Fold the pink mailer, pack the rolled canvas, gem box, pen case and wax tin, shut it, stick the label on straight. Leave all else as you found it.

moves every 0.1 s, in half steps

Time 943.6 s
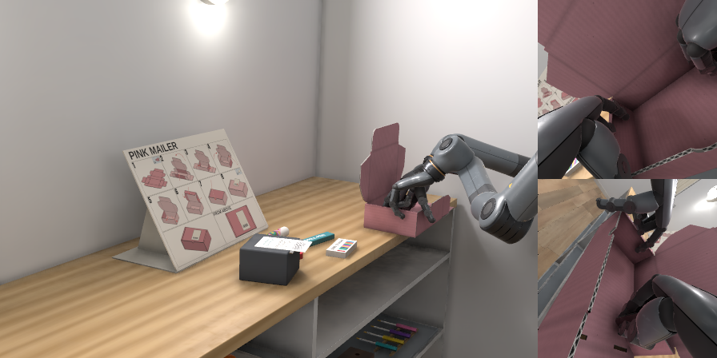C513 R605632752472594522423492436000t517541623i524556624m506552625r487550620e718600730 L595625707487599489594508468084t511529613i529398623m506459564r487453615e632600616

R476500461 L479518460499500496500r500499502e483502460
R472500454500502500500 L472516452499502496500t500499501m500501501r500495504e486502453
R468500452 L469516448t500497502m500500506r500497502e492504452
R470502452 L468516450t500495503m500500507r500498500e494504452
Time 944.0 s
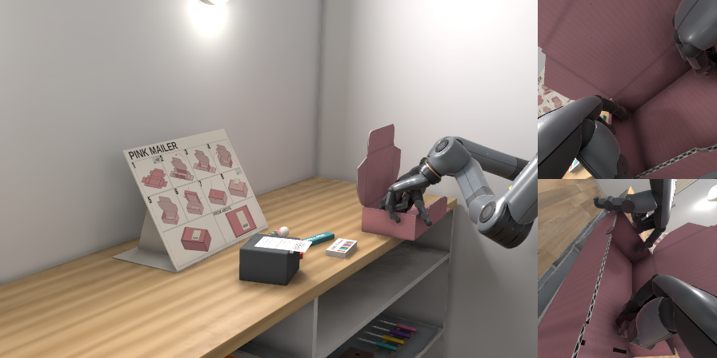C513 R600632743472594522423492437000t517541623i524556624m506552625r487549620e714602727 L590625698488599489594507467083t511530613i529398623m506461561r487451617e628601608

R471502456 L468516452t500495503m500500507r500500499
R471502456500502500500 L468516452t499499501m500499507
R473502457t504530484i499482492r500498499 L468516452499502496500t499502499m500497505
R473502457 L468516452t499504498m500495503
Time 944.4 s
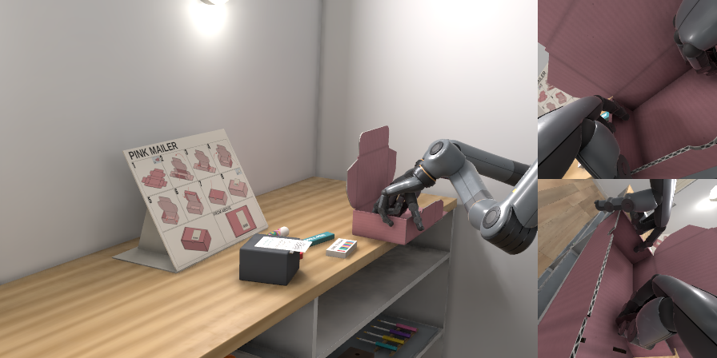C513 R595632733473594522422492438000t517541623i524556624m506552625r487549620e710603723 L584625689488599489594508466078t511524616i529398623m506461568r487451616e627601599

R473502459500500500500 L472518452499502496500m500495500r500501499
R476502463 L473518459m500497497r500502498
R481502470500502500500 L476518463t499506496m500499495r500504498
R484502477 L481518470m500501495r500504498
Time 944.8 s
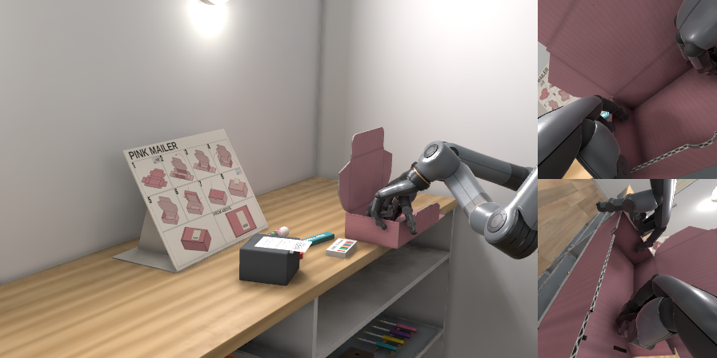C513 R590632725473594522421492439000t517541623i524556624m506552625r487550620e707604720 L579625681487599489593508465080t511524616i529398623m506457565r487452616e627601591

R488502486 L490516478m500504496r500504499
L494516487m500506497r500501500
R498502500 Lm500505499r500498501
L499516494498500498500m500503503r500496502
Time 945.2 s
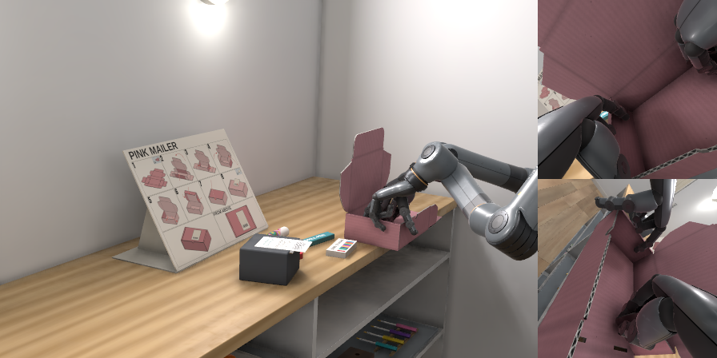C513 R589632723473594523421492439000t517541623i524556624m506552625r487550620e705604720 L577625679488599489593507465082t510529613i529398623m506463561r487454615e627600590

Lm500499506
Lm500497505
Rt501516494i499491497m500494497r500498499 L497508491503506492500m500494502
R498500500t501500500i500500501m500499500r500499500 L494496487513518484500m500494502
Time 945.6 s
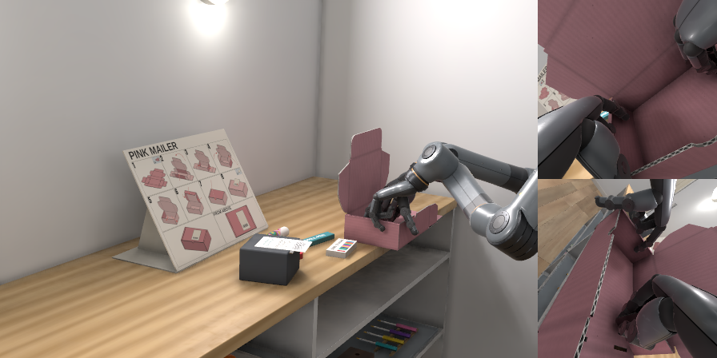C513 R589632723473594522421492439000t517541623i524556624m506553625r487551620e706604720 L578625679489599490592507462083t510529613i529398623m506461565r487451616e627600588

Rt500499500i500501500m500501500r500501500 L496472487515520482500m500494502e495490460
Rt500499500i500502500m500501500 L502442488m500496500r500500499e487488481
R502498498t500499499i500502499m500502499r500502499 L510434500503512496500m500501499e482488499
Rt500498499i500503499m500503499r500503500 L512450512501526496500m500504498
